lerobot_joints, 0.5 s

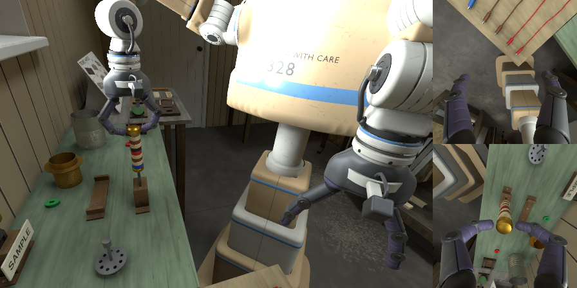R joints 129 46 -131 120 -67 17 -170, 342 -331 217, 0 0 -100, 85 -53 -1, 35, tips 0 -26 130, 0 25 131. L joints 106 10 -105 92 -77 14 -98, 392 117 189, 0 0 -100, 0 -100 0, 126, tips 0 75 146, 0 -74 147. Torso joints 551. Base. Camera 674 32 454, -80 -35 -48, -44 89 8
{"right_j1.pos": 129.3, "right_j2.pos": 45.6, "right_j3.pos": -131.1, "right_j4.pos": 119.7, "right_j5.pos": -67.0, "right_j6.pos": 17.1, "right_j7.pos": -169.9, "right_grip.pos": 28, "right_thumb_x.pos": 0.0, "right_thumb_y.pos": -26.2, "right_thumb_z.pos": 130.1, "right_index_x.pos": 0.0, "right_index_y.pos": 25.2, "right_index_z.pos": 130.9, "left_j1.pos": 105.6, "left_j2.pos": 9.5, "left_j3.pos": -105.5, "left_j4.pos": 92.0, "left_j5.pos": -76.6, "left_j6.pos": 14.1, "left_j7.pos": -97.8, "left_grip.pos": 100, "left_thumb_x.pos": 0.0, "left_thumb_y.pos": 74.6, "left_thumb_z.pos": 146.0, "left_index_x.pos": 0.0, "left_index_y.pos": -74.1, "left_index_z.pos": 146.5, "t1.pos": 551.3, "forward.pos": 0.0, "left.pos": 0.0, "turn_left.pos": 0.0}

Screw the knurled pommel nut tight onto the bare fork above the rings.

{"right_j1.pos": 128.6, "right_j2.pos": 46.2, "right_j3.pos": -129.9, "right_j4.pos": 119.9, "right_j5.pos": -68.0, "right_j6.pos": 16.6, "right_j7.pos": -156.1, "right_grip.pos": 7, "right_thumb_x.pos": 0.0, "right_thumb_y.pos": -20.3, "right_thumb_z.pos": 128.4, "right_index_x.pos": 0.0, "right_index_y.pos": 14.3, "right_index_z.pos": 127.5, "left_j1.pos": 105.6, "left_j2.pos": 9.5, "left_j3.pos": -105.5, "left_j4.pos": 92.0, "left_j5.pos": -76.6, "left_j6.pos": 14.2, "left_j7.pos": -97.8, "left_grip.pos": 100, "left_thumb_x.pos": 0.0, "left_thumb_y.pos": 74.6, "left_thumb_z.pos": 146.0, "left_index_x.pos": 0.0, "left_index_y.pos": -74.1, "left_index_z.pos": 146.5, "t1.pos": 551.3, "forward.pos": 0.0, "left.pos": 0.0, "turn_left.pos": 0.0}
